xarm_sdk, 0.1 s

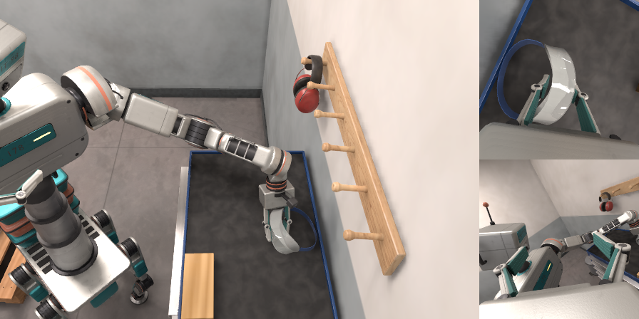R 389 -66 562, -38 92 -7, 89 35 -30, 144. L 722 458 36, 32 -20 -93, -52 -85 0, 47. Camera 1057 -144 1133, -44 51 -74, 73 68 4
right.set_servo_cartesian([388.6, -66.2, 561.9, -104.1, -72.1, 36.0])
right.set_gripper_position(849)
left.set_servo_cartesian([721.6, 457.6, 35.8, 179.8, -21.9, -31.4])
left.set_gripper_position(277)

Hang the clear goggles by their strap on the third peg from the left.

right.set_servo_cartesian([388.5, -66.3, 561.9, -104.1, -72.1, 36.0])
right.set_gripper_position(850)
left.set_servo_cartesian([722.4, 458.1, 62.8, 182.4, -22.9, -32.4])
left.set_gripper_position(221)
